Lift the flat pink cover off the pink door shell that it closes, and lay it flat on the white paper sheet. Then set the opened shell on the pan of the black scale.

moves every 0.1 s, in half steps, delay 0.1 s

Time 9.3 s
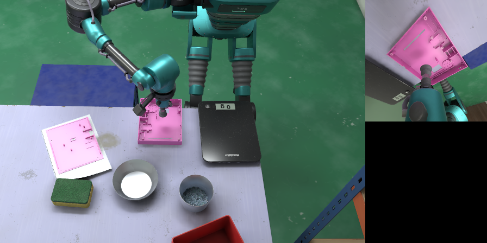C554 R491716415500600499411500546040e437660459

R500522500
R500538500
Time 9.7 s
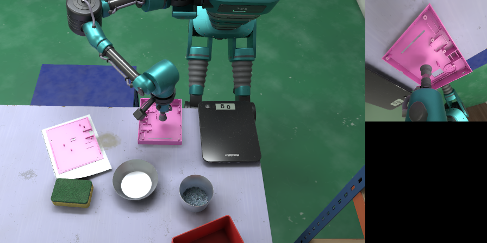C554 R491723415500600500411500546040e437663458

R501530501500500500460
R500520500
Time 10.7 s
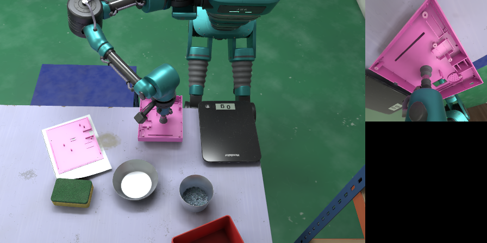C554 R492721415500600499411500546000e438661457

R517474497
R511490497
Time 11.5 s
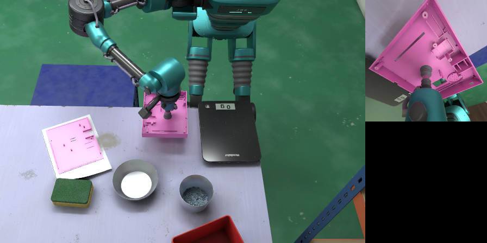C554 R495718414500600500411500546000e439660455

R554498486500498500500
R575496481
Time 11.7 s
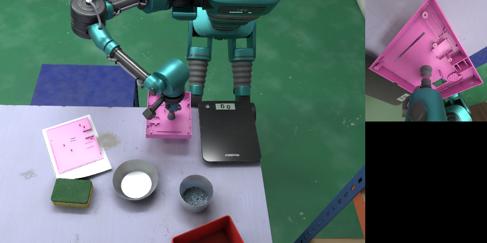C554 R501717413500600500411500545000e443659450

R592496479500498500500
R600498476
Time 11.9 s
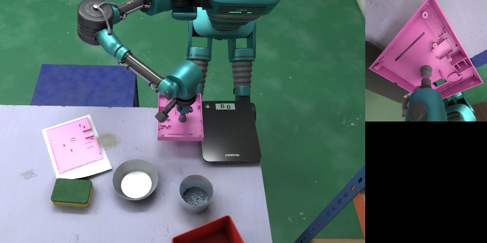C554 R511717411500600500411500545000e450659443

R602500474499498499500e586494436
R600504476e586498445
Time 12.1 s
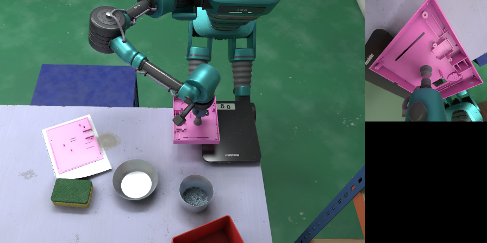C554 R522717408499600500410500544000e459658436

R596510477499498499500e588504452
R588516480e581510462
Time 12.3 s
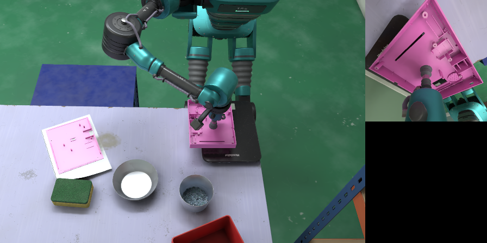C554 R533718405500600500410500544000e469659430

R562520486
R534526491500498500500
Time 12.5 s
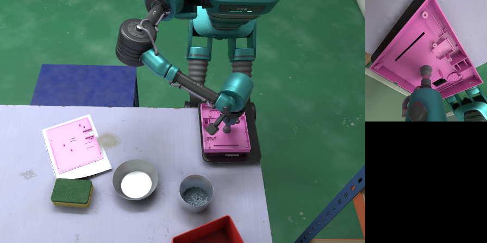C554 R540720403500600500410500543000e476660428

R513524496
R504518499500500500530
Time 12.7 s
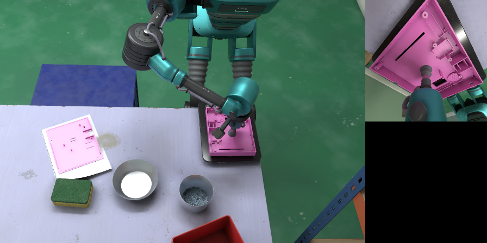C554 R542724403500600500410500543000e478662427

hold
R499504501
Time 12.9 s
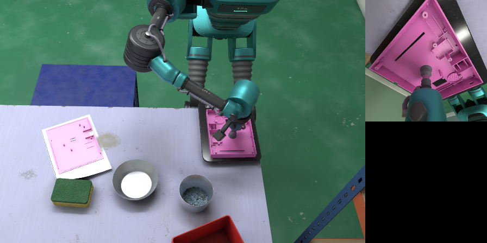C554 R542724403500600500410500543000e478662427

hold
hold
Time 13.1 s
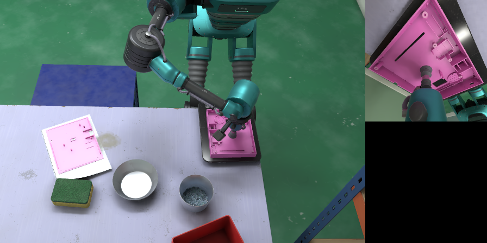C554 R542724403500600500410500543040e478662427

hold
hold
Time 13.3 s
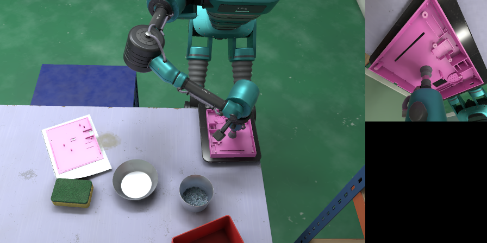C554 R542724403500600500410500543040e478662427

hold
R499492499
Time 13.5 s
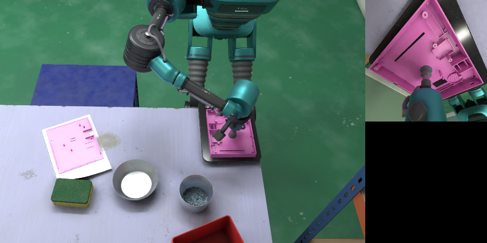C554 R542724403500600500410500543040e478662427

R499480501
R497460506
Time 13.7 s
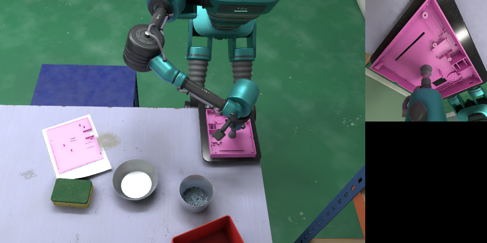C554 R542722403500600500410500543040e478661427

R494442511
R490430524
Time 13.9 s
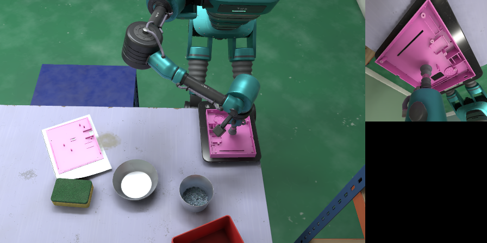C554 R541716404500600500410500543040e476658428

R485426535
R482434541
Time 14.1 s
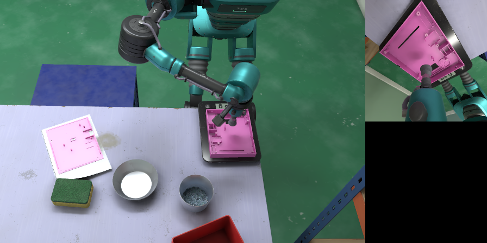C554 R539706409500600500410500543040e473654429

R482448541e473466518
R486468531
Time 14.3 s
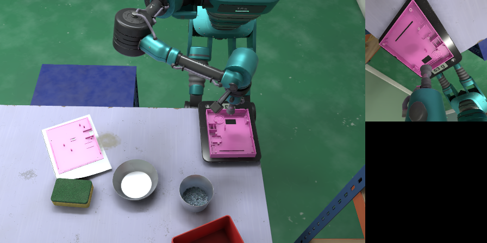C554 R537701414500600499410500543040e470650431

R490482521
R496492510
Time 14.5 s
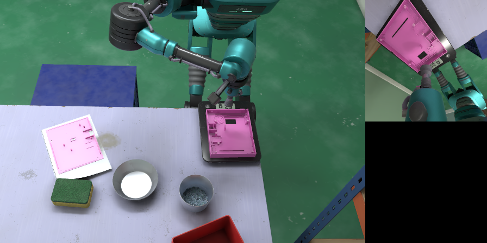C554 R536700415500600500410500543040e469649432

hold
hold
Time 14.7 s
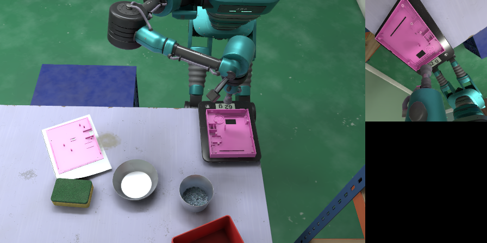C554 R536699416500600500410500543040e469649432

hold
hold
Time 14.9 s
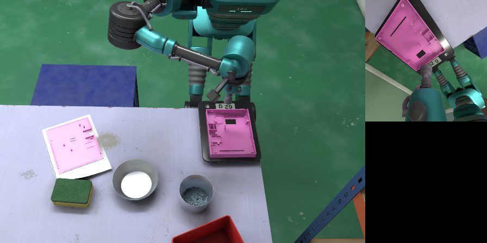C554 R536699416500600500410500543040e469649432

hold
hold
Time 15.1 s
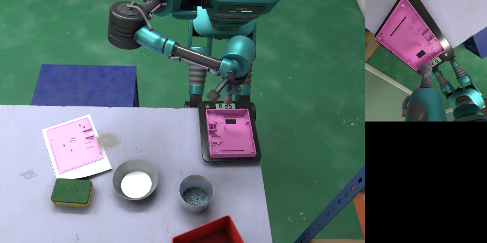C554 R536699416500600500410500543040e469649432

hold
hold
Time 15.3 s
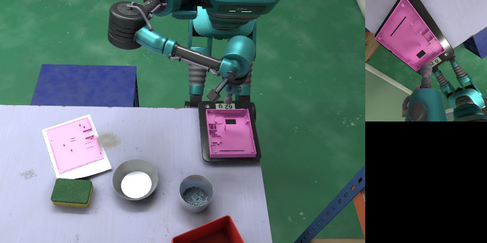C554 R536699416500600500410500543040e469649432

done
